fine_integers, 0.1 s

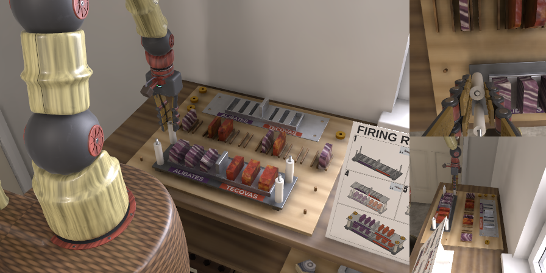R 520 112 121, 0 0 -100, -4 -100 0, 19. Base. Camera -388 -516 956, 67 38 -63, 44 -90 -8
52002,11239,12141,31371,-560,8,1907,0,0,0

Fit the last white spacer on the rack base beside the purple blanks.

51920,11227,10365,31385,-562,72,27,16,-7,0
